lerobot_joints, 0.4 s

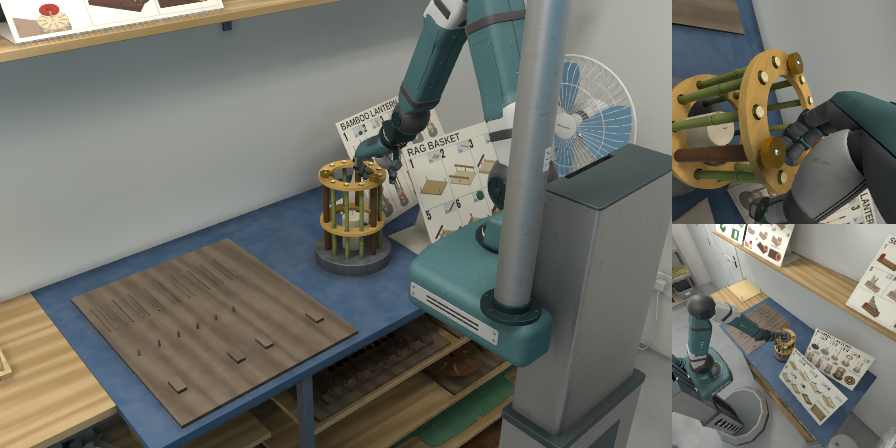R joints 12 18 135 -17 -39, 519 -106 1081, 14 -42 -90, 95 32 0, 52, tips 15 13 124, 21 80 125, 4 81 125. Torso joints 778. Base. Camera -541 906 1764, 67 -56 -48, -65 -76 -2
{"j1.pos": 11.9, "j2.pos": 17.8, "j3.pos": 135.1, "j4.pos": -17.2, "j5.pos": -39.4, "grip.pos": 54, "thumb_x.pos": 14.7, "thumb_y.pos": 13.3, "thumb_z.pos": 124.0, "index_x.pos": 20.7, "index_y.pos": 80.3, "index_z.pos": 125.2, "middle_x.pos": 4.0, "middle_y.pos": 80.5, "middle_z.pos": 125.2, "t1.pos": 777.8, "forward.pos": 0.0, "left.pos": 0.0, "turn_left.pos": 0.0}

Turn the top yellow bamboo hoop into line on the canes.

{"j1.pos": 11.9, "j2.pos": 18.1, "j3.pos": 135.2, "j4.pos": -18.0, "j5.pos": -40.2, "grip.pos": 45, "thumb_x.pos": 14.7, "thumb_y.pos": 18.3, "thumb_z.pos": 124.0, "index_x.pos": 20.7, "index_y.pos": 75.3, "index_z.pos": 125.2, "middle_x.pos": 4.0, "middle_y.pos": 75.5, "middle_z.pos": 125.2, "t1.pos": 777.8, "forward.pos": 0.2, "left.pos": 0.0, "turn_left.pos": 0.0}
